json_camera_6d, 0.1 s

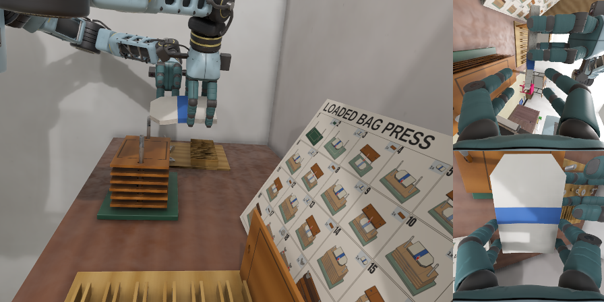R -61 -96 724, -15 77 62, -14 -63 76, 88, tips 19 -52 131, 19 52 131, -19 52 131, -19 -53 131. L -133 -128 765, 12 64 -76, 14 -77 -63, 49, tips 19 33 131, 19 -33 131, -19 -33 131, -19 33 131. Base. Camera 333, 10 -96 -27
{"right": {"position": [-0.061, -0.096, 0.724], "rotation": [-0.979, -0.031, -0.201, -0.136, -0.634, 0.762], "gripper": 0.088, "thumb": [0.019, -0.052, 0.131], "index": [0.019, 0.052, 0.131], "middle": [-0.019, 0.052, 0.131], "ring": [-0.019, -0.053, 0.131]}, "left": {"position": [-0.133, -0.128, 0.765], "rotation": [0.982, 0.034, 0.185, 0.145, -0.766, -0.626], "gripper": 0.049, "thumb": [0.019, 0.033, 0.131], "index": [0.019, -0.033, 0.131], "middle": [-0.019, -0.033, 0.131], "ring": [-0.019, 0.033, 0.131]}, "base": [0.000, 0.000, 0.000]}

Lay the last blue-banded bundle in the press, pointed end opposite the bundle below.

{"right": {"position": [-0.073, -0.098, 0.727], "rotation": [-0.948, 0.032, -0.317, -0.270, -0.610, 0.745], "gripper": 0.073, "thumb": [0.019, -0.049, 0.132], "index": [0.019, 0.043, 0.132], "middle": [-0.019, 0.044, 0.132], "ring": [-0.019, -0.044, 0.132]}, "left": {"position": [-0.138, -0.151, 0.807], "rotation": [0.988, 0.035, 0.147, 0.133, -0.669, -0.731], "gripper": 0.050, "thumb": [0.019, 0.033, 0.131], "index": [0.019, -0.033, 0.131], "middle": [-0.019, -0.033, 0.131], "ring": [-0.019, 0.034, 0.131]}, "base": [0.000, 0.000, 0.000]}
